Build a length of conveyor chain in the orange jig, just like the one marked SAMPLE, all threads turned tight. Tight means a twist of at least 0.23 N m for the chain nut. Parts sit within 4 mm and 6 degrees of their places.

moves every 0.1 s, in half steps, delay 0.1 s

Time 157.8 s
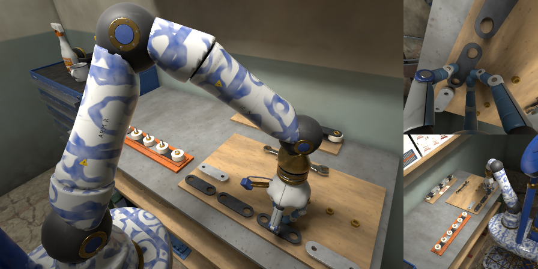C535 R538627336500600500563500577016t500465647i505503648m494503648e471519341

R500502500500500500500t500531486i464479465m535480466
hold
hold
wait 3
R500488500
R498472502e486492498
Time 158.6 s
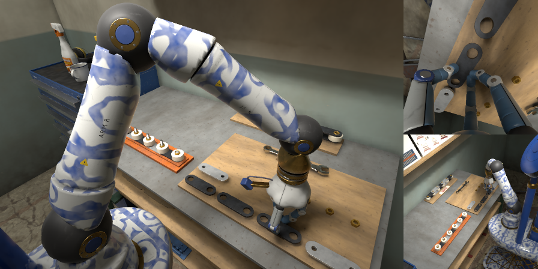C535 R538627336500600500563500577014t500466646i504503648m495504647e470519341

R492450510e470484493
R479436520e456476483
R460438537
R443452557
R433470570
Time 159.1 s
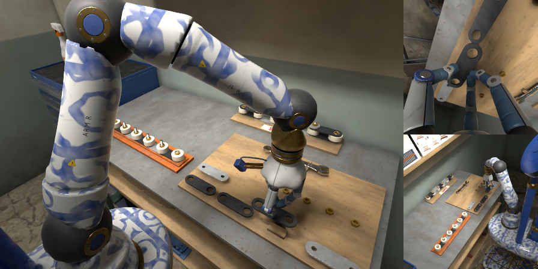C535 R532613342501600500563500577014t500466646i504504648m495504647e457512336

R427486573500500502500
R426494574
R426498574
R426500576500498502500
R426500576
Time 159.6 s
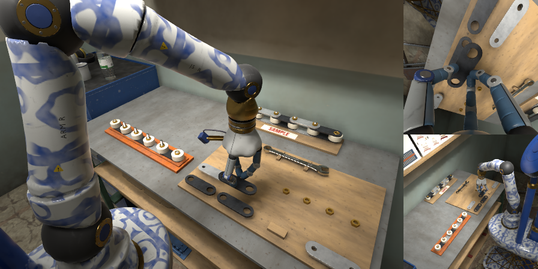C535 R512610362501600499563500578015t500466646i504504648m495504647e446508329

R426498576
R426498574
R426500574
R426500574e479504522
R426500576
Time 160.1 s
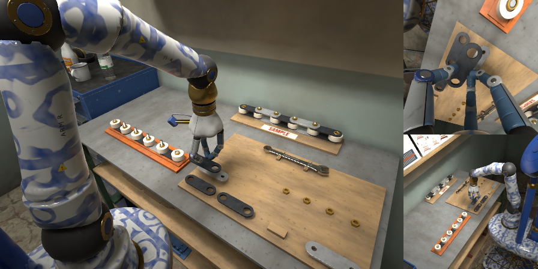C535 R491610382501600499563500578015t500466646i504504648m495504647e441508331

R426498576
R427498573
R429500573
R436504566
R446508554502498502500
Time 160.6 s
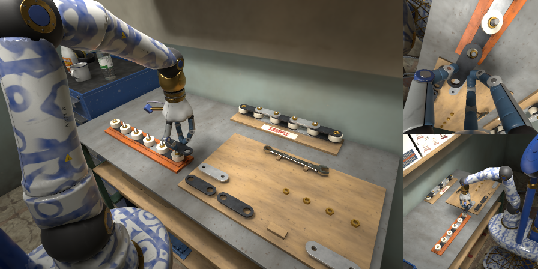C535 R470610402501600499563500578015t500466646i504504648m495504647e435511339

R464512537
R479514522
R492510510
hold
hold
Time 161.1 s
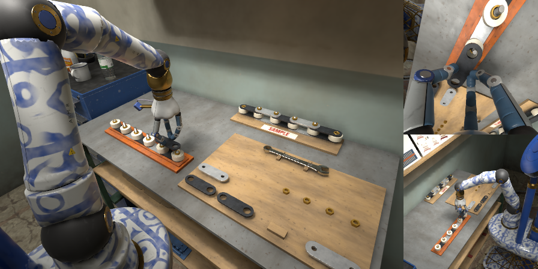C535 R463614410501600500562500578015t500466646i504504648m495504647e433512344

hold
hold
hold
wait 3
R501508504
R503518508
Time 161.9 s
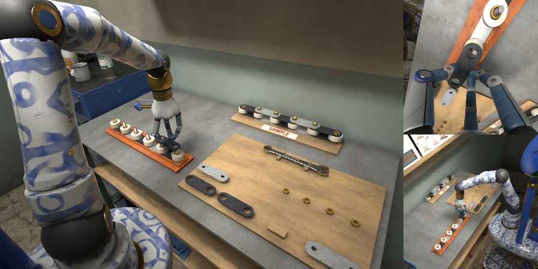C535 R463614410500600500562500578015t500466646i504504648m495504647e433513344

R503524508
R500522502500498500500
R500512500
R500504500500500500500
R500500500
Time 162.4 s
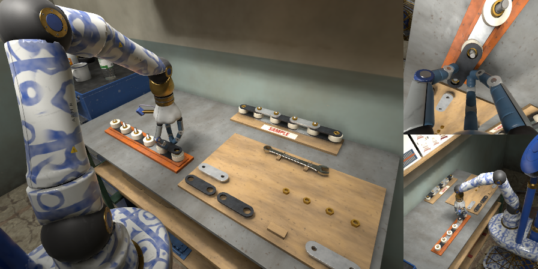C535 R463619411500600500562500579015t500466646i504504648m495504647e433514347

hold
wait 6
R500500498
R500502498
R500504500
R500508500
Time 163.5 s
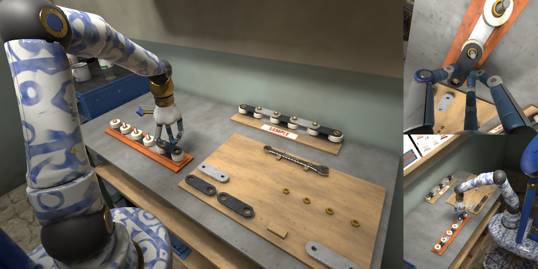C535 R463620410500600500562500579015t500466646i504504648m495504647e433514347

R500508500
R500504500
hold
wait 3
R500500500t500488500i497497496m503498496
Rt500481499i507503500m495502499
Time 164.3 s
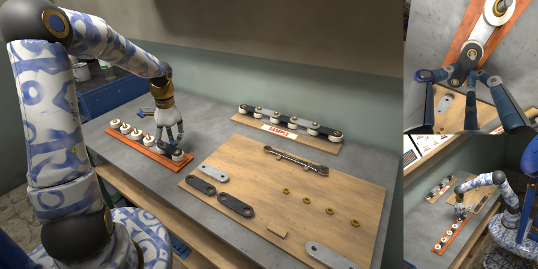C535 R463621411500600500562500579015t500466646i504504648m495504647e433515348

Rt500481499
R500498498t500490500i504503500
Rt500503501
Rt500508501i500500499
Rt500507500
